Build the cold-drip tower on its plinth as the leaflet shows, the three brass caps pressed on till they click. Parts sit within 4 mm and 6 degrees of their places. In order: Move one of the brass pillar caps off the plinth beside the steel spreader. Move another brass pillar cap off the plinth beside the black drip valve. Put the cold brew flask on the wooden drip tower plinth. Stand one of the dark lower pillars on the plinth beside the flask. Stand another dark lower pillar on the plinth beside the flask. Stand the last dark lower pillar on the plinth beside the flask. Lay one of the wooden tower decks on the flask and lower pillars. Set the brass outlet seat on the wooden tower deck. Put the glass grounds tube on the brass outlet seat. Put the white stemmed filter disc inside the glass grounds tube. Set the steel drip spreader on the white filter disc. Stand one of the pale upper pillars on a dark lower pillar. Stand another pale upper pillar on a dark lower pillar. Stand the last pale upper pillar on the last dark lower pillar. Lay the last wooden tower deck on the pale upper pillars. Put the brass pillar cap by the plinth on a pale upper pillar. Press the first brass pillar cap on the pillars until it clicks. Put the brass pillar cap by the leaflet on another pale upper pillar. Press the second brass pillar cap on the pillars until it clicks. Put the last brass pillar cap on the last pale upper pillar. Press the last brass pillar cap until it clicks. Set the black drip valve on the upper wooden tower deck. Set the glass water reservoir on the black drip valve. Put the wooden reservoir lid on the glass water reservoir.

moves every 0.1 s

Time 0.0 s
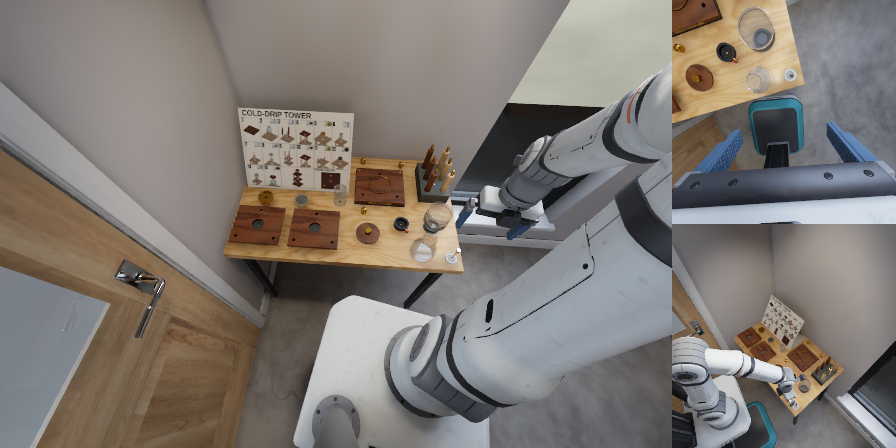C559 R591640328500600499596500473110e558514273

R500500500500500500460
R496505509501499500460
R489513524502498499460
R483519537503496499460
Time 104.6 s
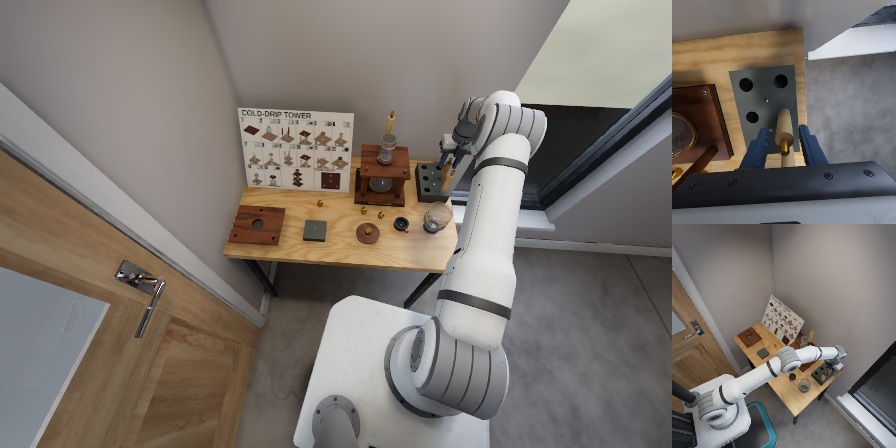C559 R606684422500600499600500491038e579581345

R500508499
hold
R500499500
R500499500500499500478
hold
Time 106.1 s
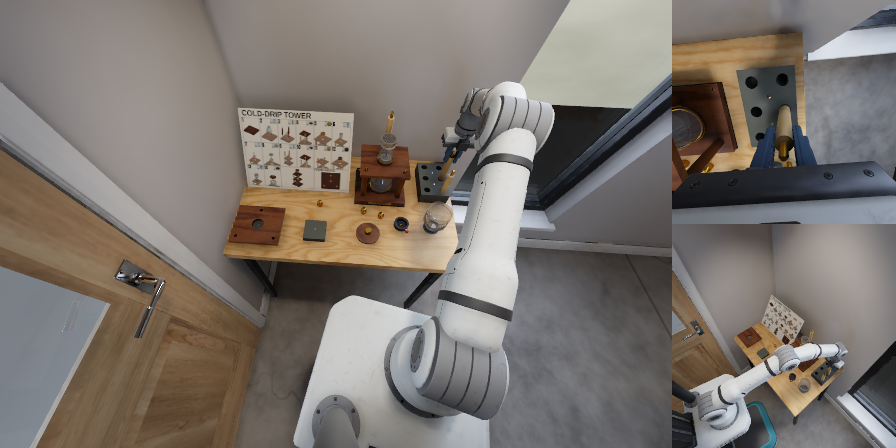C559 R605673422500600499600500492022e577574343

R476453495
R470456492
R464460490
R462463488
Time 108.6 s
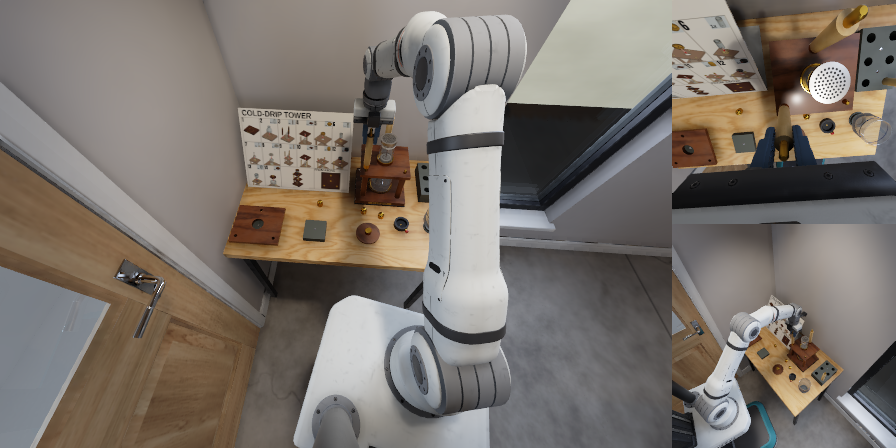C559 R528642409500600499600500492021e538542326

R501505500
R500505500
R500505500
R500504500
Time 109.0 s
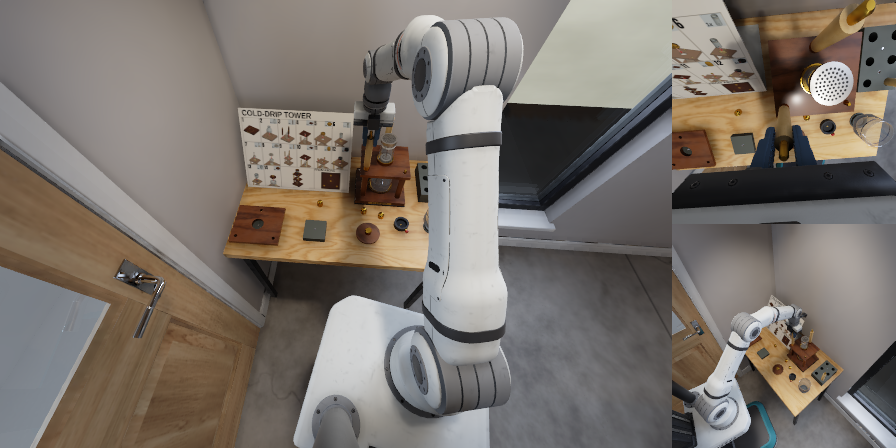C559 R528644409500600499600500492021e538543327

R500504500
R500505500
R500505500
R500503500
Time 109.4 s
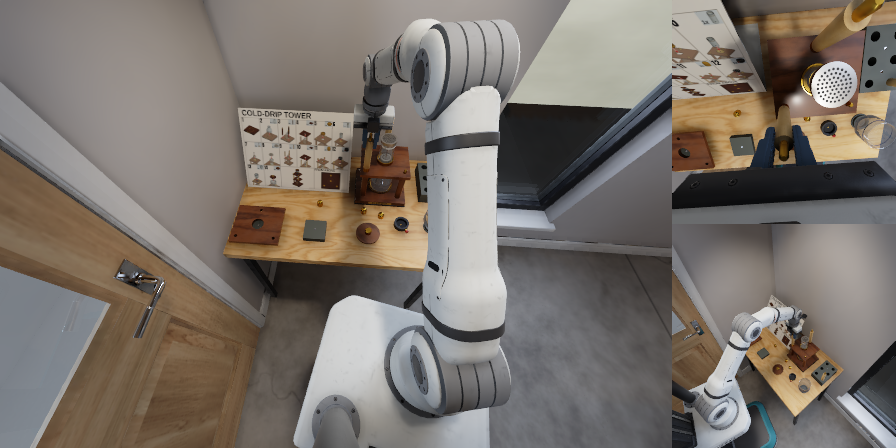C559 R528646409500600499600500492021e538544328

hold
hold
R500501500500501500511
hold
hold
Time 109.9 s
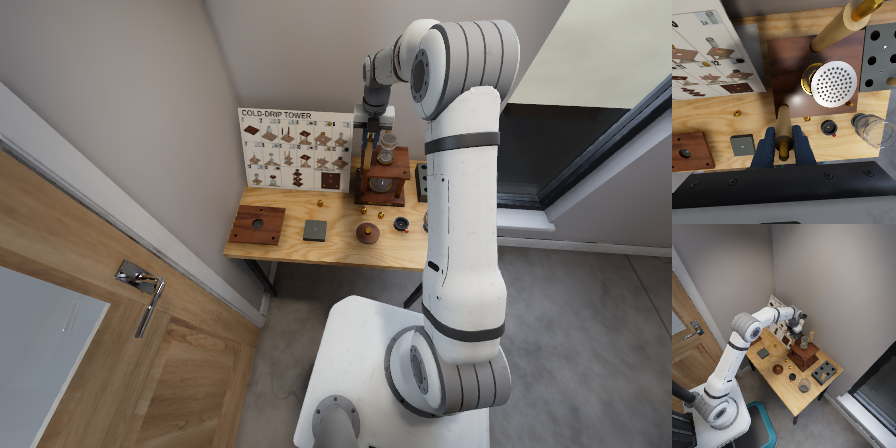C559 R528646409500600499600500491022e538544328

hold
hold
hold
hold
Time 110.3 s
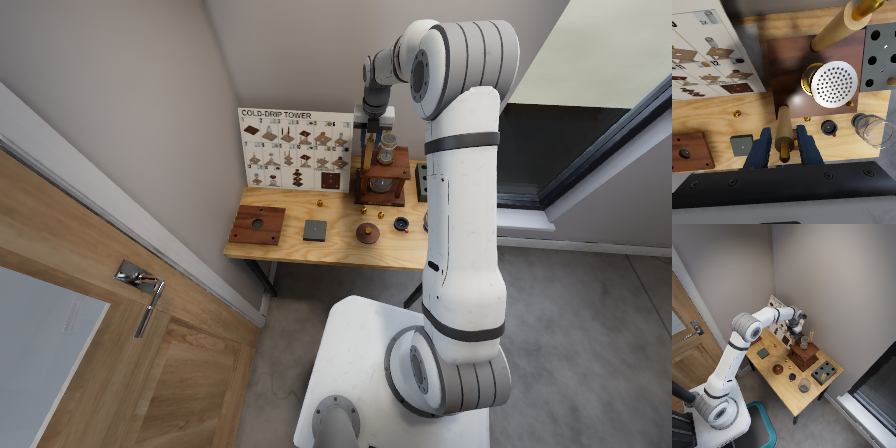C559 R528646409500600499600500491032e538544328

hold
R500483499
R501465499
R506454499
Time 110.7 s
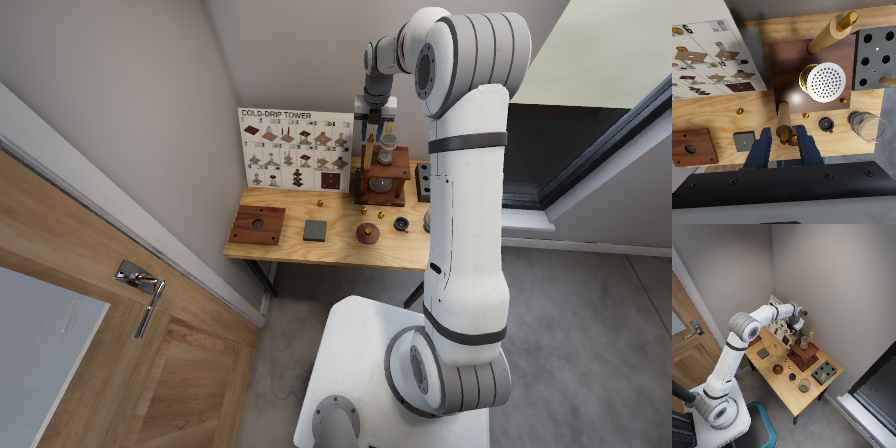C559 R528637409500600499600500491032e538541326

R514455499500500500506
R529468499
R542485498
R548503498
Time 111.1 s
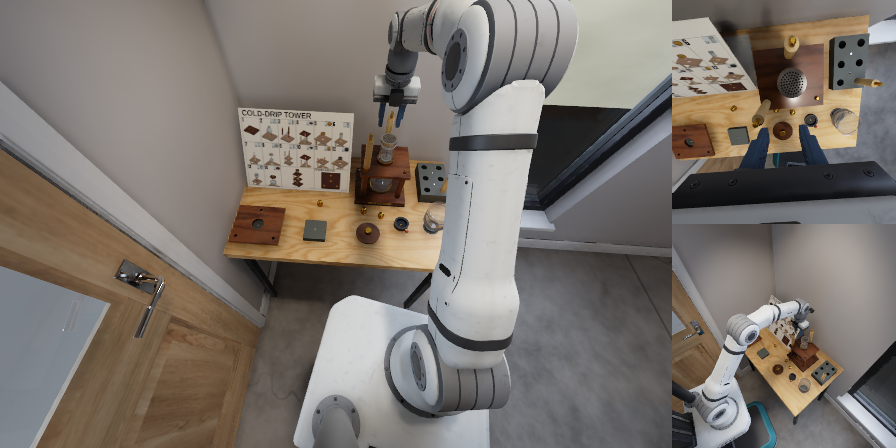C559 R542625408500600499600500491038e544536321

R548517498
R547525498
R546528499
R545530499
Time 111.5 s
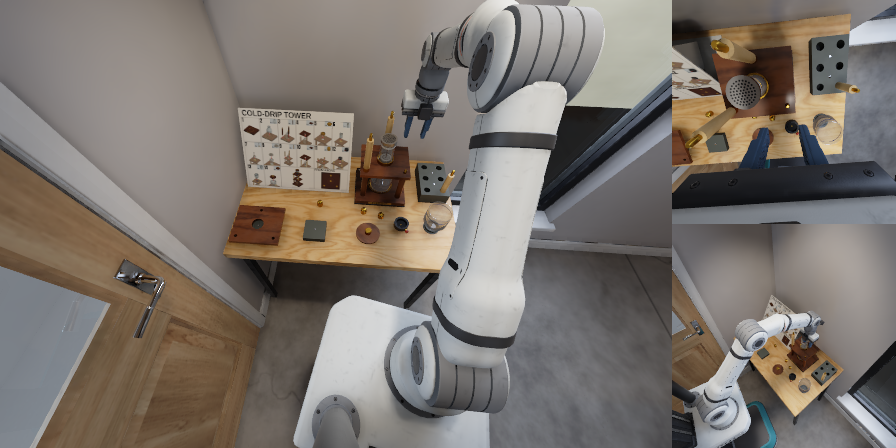C559 R562636408500600499600500491038e553539323

R543532499
R542533499
R542534499
R541534499
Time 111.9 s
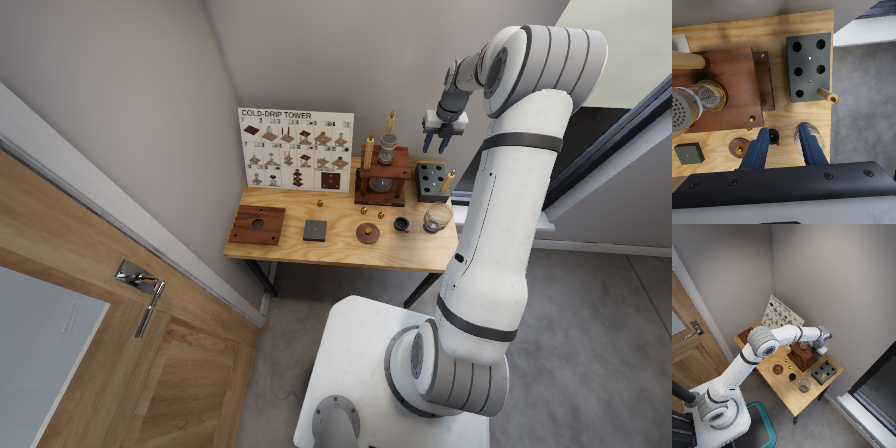C559 R581651407500600499600500491038e562545328

R541534499
R541534500
R541532500
R537527501
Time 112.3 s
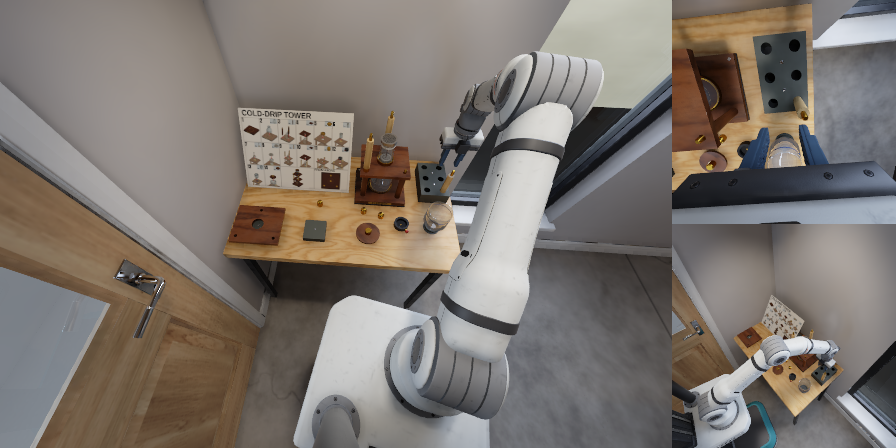C559 R598666407500600499600500491038e572555333

R530521501
R516512500
R505504500
hold
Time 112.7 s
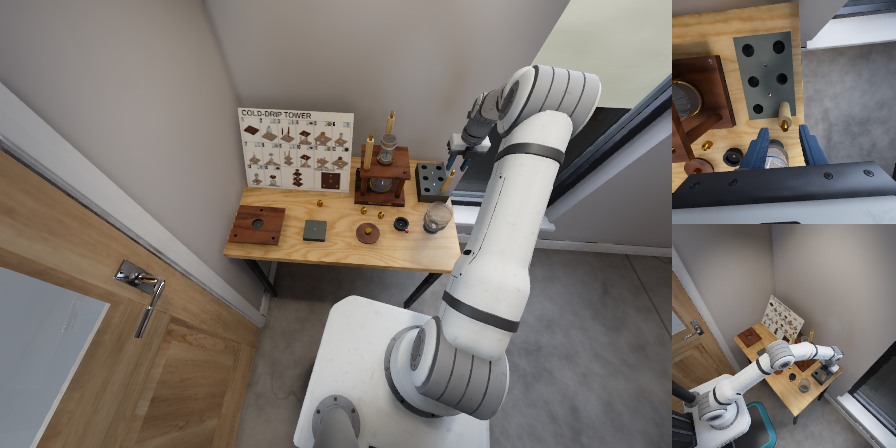C559 R605670407500600499600500491038e577560335

hold
R500510500
R500520500
R501527500
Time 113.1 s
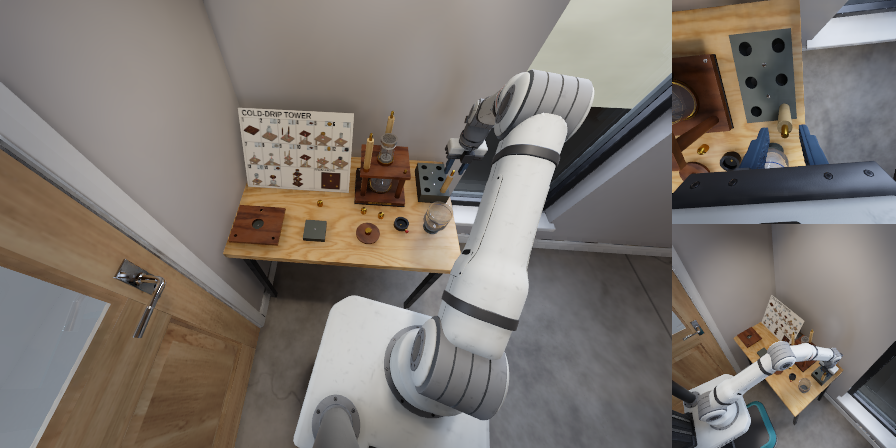C559 R605676407500600499600500491038e578562336

R501527500
R500523499
R500516499
R500507500
